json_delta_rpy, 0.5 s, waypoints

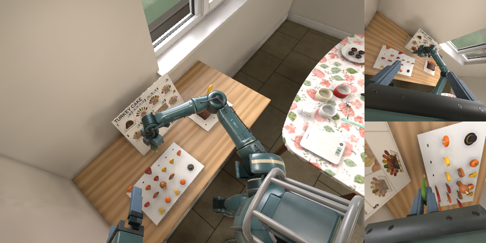R 518 -358 194, 12 12 -99, -78 63 -2, 8. L 449 -23 651, 22 -74 -63, -51 -64 57, 110. Base. Camera 284 -4 1114, 9 -47 -88, -100 -4 -8

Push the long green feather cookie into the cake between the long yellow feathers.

{"right": {"position": {"x": -84.9, "y": -87.9, "z": 28.7}, "rotation": {"roll": 0.3, "pitch": 0.4, "yaw": -0.5}, "grip": 0.05}, "left": {"position": {"x": -0.3, "y": -0.2, "z": 0.1}, "rotation": {"roll": 0.1, "pitch": 0.0, "yaw": 0.0}}, "base": {"forward": -0.5, "left": -0.5, "turn_left": 0.0}}
